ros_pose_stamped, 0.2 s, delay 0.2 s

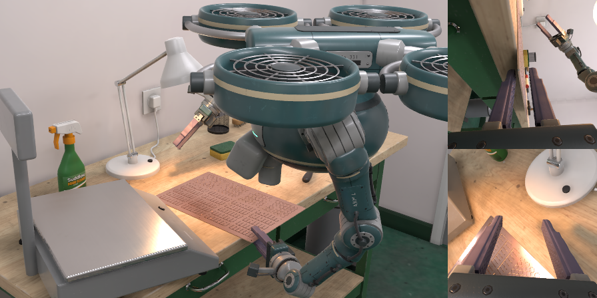R 291 -521 957, 67 29 -68, -11 -87 -48, 60. L 101 -140 853, 31 -95 0, 0 0 100, 20. Camera 322 1207 1648, -9 -92 -38, -100 9 3
right_pose: {position: {x: 0.2911, y: -0.5209, z: 0.9573}, orientation: {x: -0.906, y: 0.143, z: -0.337, w: 0.213}}
right_gripper: {position: 0.0598}
left_pose: {position: {x: 0.1012, y: -0.1401, z: 0.8535}, orientation: {x: 0.698, y: 0.111, z: 0.109, w: 0.699}}
left_gripper: {position: 0.0200}

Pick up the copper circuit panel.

right_pose: {position: {x: 0.2766, y: -0.5068, z: 0.9617}, orientation: {x: -0.894, y: 0.153, z: -0.325, w: 0.267}}
left_pose: {position: {x: 0.1035, y: -0.1452, z: 0.8526}, orientation: {x: 0.699, y: 0.112, z: 0.109, w: 0.698}}
